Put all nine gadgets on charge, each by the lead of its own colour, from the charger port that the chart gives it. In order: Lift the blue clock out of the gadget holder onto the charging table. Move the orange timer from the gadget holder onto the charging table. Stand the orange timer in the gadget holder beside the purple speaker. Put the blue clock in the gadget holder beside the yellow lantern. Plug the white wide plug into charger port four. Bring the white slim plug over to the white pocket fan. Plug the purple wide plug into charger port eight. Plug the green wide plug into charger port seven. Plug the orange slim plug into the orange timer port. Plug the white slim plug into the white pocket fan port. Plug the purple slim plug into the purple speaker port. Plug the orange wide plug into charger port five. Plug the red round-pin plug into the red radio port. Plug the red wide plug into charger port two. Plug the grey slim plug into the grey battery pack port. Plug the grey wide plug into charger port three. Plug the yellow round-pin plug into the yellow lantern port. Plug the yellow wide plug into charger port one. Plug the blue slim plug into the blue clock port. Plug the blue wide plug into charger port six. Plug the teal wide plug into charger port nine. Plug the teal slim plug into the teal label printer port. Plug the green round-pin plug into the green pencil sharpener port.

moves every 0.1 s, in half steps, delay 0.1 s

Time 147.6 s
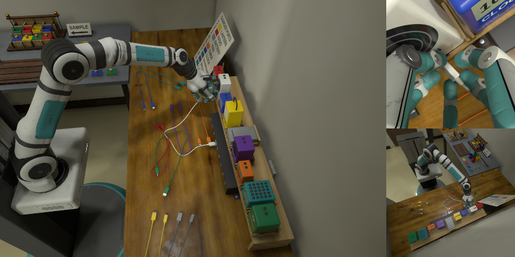C552 R522698459558582505419558493026t500479646i522493646m513517647r487517647l478493647e413608396

Rt500494501m501502500r499501500l500501500
R502494498t500493502i501500500m501502500r499502500l499500500
R502488498t500493502
R498478498t500492502i502499500m501502500r499502500l498499500
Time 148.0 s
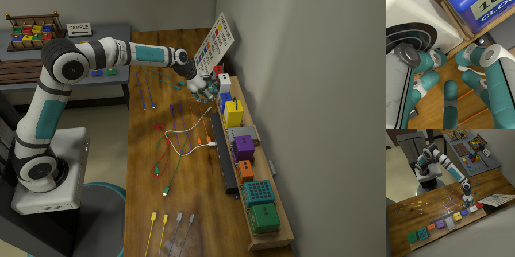C552 R522698459558582505419558493030t500478646i522493646m514519647r486519647l478493647e413607396

R492470498t500491502r499501500
R486460496t500489502i503499500m502503500r498502500l497499500
R482454496
R488468498
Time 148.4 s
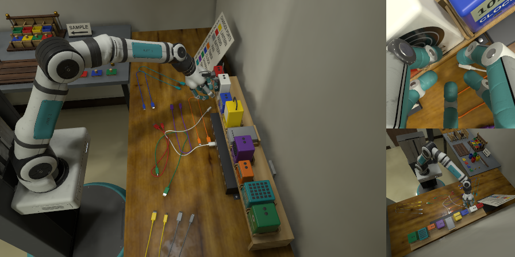C552 R519691459558582505419558493040t500468648i525492646m515521647r485521647l475492647e410604394

R494488498t500502499
Rt500505499
Rt500506499
R494496498
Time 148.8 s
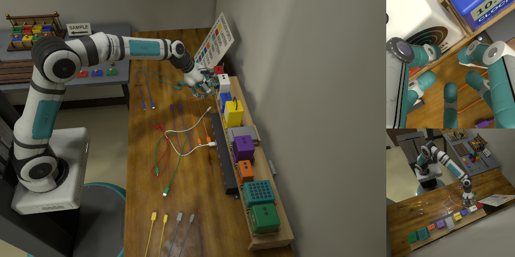C552 R519690459557582505419558493039t500471647i526492646m516522647r484521647l474492647e410604393

R474496495
R446496491
R414496488
R394498485500502500500
